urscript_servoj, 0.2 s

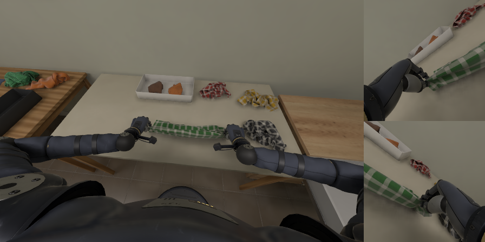R joints 50 56 -95 125 -11 -69 96, 468 -183 887, 33 1 -94, 94 3 33, 0, tips 13 43 124, 22 53 126, 1 51 126, -12 47 122, -27 49 109. L joints 38 66 -83 127 -13 -63 95, 456 247 885, 33 1 -95, -94 -4 -33, 0, tips 16 -40 125, 22 -57 127, 1 -53 126, -13 -47 121, -28 -49 110. Torso joints 766. Base. Head 8 55. Camera 122 10 1467, 57 8 -82, 14 -99 0
servoj([0.8712, 0.9701, -1.6563, 2.1866, -0.1973, -1.2049, 1.6734]) # right
rq_move(255) # right
set_thumb([0.013, 0.043, 0.124]) # right
set_index([0.022, 0.053, 0.126]) # right
set_middle([0.001, 0.051, 0.126]) # right
set_ring([-0.012, 0.047, 0.122]) # right
set_little([-0.027, 0.049, 0.109]) # right
servoj([0.6572, 1.1453, -1.4435, 2.2158, -0.2316, -1.1001, 1.6503]) # left
rq_move(255) # left
set_thumb([0.016, -0.040, 0.125]) # left
set_index([0.022, -0.057, 0.127]) # left
set_middle([0.001, -0.053, 0.126]) # left
set_ring([-0.013, -0.047, 0.121]) # left
set_little([-0.028, -0.049, 0.110]) # left
set_torso([0.766])
set_base([0.000, 0.000, 0.0000])
set_head([0.1386, 0.9595])

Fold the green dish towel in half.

servoj([0.7840, 0.9718, -1.6802, 2.1887, -0.3651, -1.2322, 1.7394]) # right
set_thumb([0.020, 0.082, 0.101]) # right
set_index([0.019, 0.026, 0.113]) # right
set_middle([0.005, 0.039, 0.119]) # right
set_ring([-0.012, 0.046, 0.122]) # right
set_little([-0.028, 0.049, 0.109]) # right
servoj([0.5675, 1.1416, -1.4644, 2.2178, -0.4073, -1.1293, 1.7331]) # left
set_thumb([0.021, -0.083, 0.101]) # left
set_index([0.018, -0.029, 0.114]) # left
set_middle([0.004, -0.040, 0.119]) # left
set_little([-0.027, -0.049, 0.110]) # left
set_base([0.000, 0.000, 0.0001])
